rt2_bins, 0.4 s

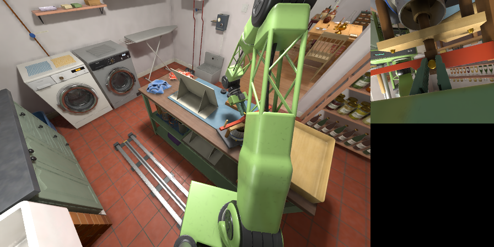R 614 -19 202, -70 -51 -50, 59 -81 0, 16. Base. Camera 14 214 766, 61 15 -78, 24 -97 0

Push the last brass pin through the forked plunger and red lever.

0 138 134 128 128 128 128 234 128 128 128
